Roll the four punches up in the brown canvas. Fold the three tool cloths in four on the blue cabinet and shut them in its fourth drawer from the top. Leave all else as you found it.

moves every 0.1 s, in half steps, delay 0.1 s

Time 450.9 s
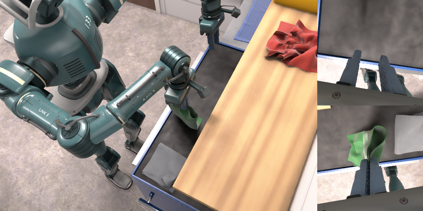C559 R495703369506600497455500410003e431660326 L525728445508598479451486414030e488694520

R491454484501506502500
R490454483
R490458483500504500500
R491466484500504500500
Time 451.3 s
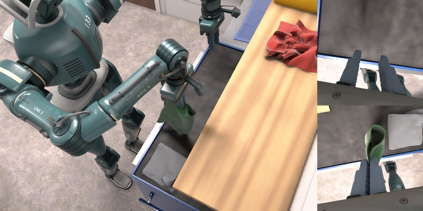C559 R493693365505600498452500412003e428656325 L525728445508598479451486414030e488693520

R493476488501504502500
R497488495
hold
R500500500
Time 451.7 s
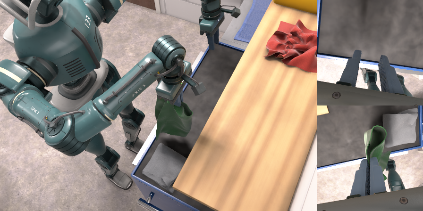C559 R491689363504600498450500413003e428654325 L525728445508598480451486414030e488693520

hold
hold
hold
hold
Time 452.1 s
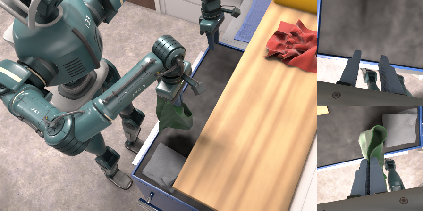C559 R491689363504600498450500413003e428654325 L525728445508598480451486414030e488693520

hold
hold
hold
hold
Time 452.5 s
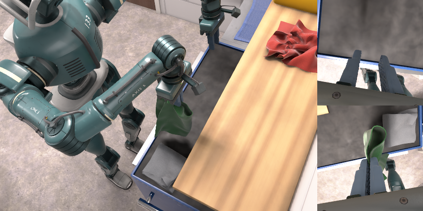C559 R491689363504600498450500413003e428654325 L525728445508598480451486414030e488693520

hold
hold
hold
hold
